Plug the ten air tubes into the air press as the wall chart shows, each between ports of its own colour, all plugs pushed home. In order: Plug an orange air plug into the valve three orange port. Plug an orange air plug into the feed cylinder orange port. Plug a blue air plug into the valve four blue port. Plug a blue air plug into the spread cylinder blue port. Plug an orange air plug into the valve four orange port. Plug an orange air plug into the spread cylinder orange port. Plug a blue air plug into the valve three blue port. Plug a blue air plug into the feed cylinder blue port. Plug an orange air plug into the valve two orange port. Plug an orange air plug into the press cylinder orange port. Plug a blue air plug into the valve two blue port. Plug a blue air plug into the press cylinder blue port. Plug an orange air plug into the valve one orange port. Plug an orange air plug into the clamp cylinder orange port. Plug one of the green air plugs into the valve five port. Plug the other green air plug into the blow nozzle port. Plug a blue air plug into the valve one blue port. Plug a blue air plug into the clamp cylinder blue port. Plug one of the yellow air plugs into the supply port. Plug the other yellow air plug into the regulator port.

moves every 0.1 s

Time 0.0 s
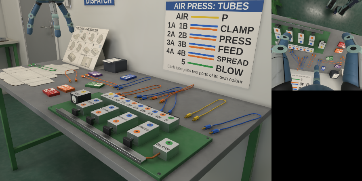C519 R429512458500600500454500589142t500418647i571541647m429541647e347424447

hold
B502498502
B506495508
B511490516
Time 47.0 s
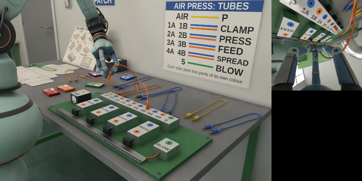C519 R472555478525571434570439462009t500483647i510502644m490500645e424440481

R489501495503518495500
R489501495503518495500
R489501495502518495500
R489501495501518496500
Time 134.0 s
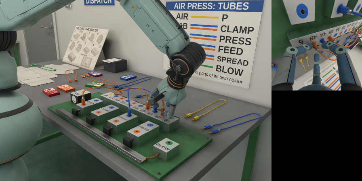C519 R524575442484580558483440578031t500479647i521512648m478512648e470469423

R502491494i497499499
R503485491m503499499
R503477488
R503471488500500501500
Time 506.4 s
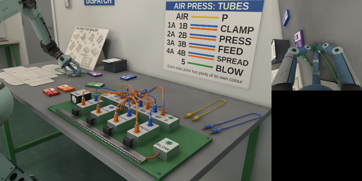C519 R408593610571569482434573517013t500483647i512503645m488503644e358484565

R500496500
R500489500
R500481500i494500498m506500498
R500478500i493499498m506498498
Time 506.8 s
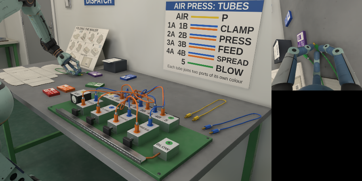C519 R408589610571569482433573517013t500483647i510507645m489506645e358480564

R500486500i492498497m508498497
Ri490498496m510498496
R500500500i490498495m511498495
Ri489498495m512498495
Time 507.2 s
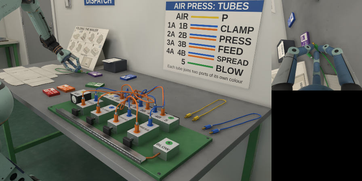C519 R408585610571569482433573517012t500483647i510507645m489505645e358477563

hold
R500499500
R503493498
R507486495
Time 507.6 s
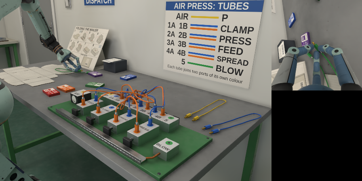C519 R409584609571569482433573517011t500483647i510507645m490505645e358476563

R514481489500501500500
R521479484
R528477479
R532477476
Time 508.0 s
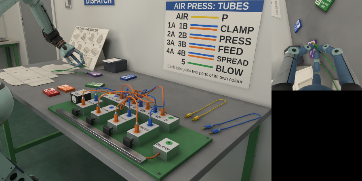C519 R418574602570569482434573517011t500483647i510507645m490505645e363467557

R535478474
R537479473
R537481473
R536482473
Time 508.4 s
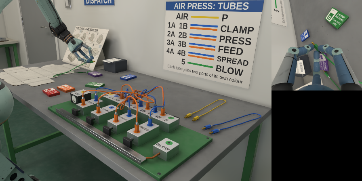C519 R434565591570569482434573517011t500483647i510507645m490505645e370457548

R537483473
R537484473
R534485475
R531487478
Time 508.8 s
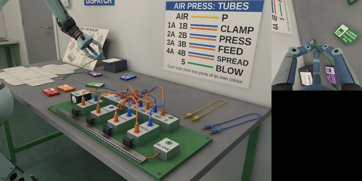C519 R450558579570569482434573517011t500483647i510507645m490505645e377451539

R526490482
R520492486
R512495492
R504498497
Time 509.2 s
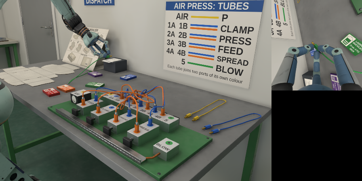C519 R459554572571569482434573517011t500483647i510507645m490505645e381449535

hold
R499500500
hold
hold
B500499500
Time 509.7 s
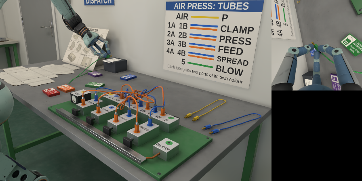C519 R459554572571568482434573517011t500483647i510507645m490505645e381449534

B499497500
B499495500
B498492500
B498488500
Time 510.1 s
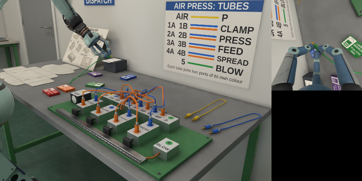C519 R461554570571568482434573517011t500483647i510507645m490505645e382449533

B497485500
B497483500
B496481500
B496478500
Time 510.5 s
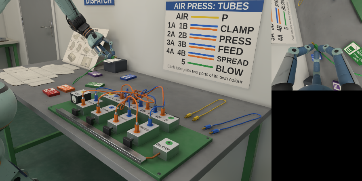C519 R467554565571568482434573517011t500483647i510507645m490505645e388449528

B495475500
B495473501
B494471501
B494470500
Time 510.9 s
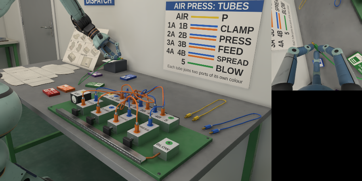C519 R476554556571568482434573517011t500483647i510507645m490505645e396449519

B493468500
B493466500
B493464500
B493463500
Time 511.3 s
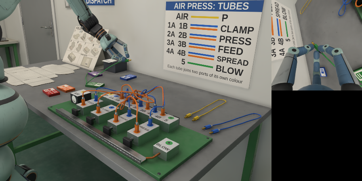C519 R487554545571568482434573517011t500483647i510507645m490505645e407449509

B492462500
B492462500
B492462501
B493461501
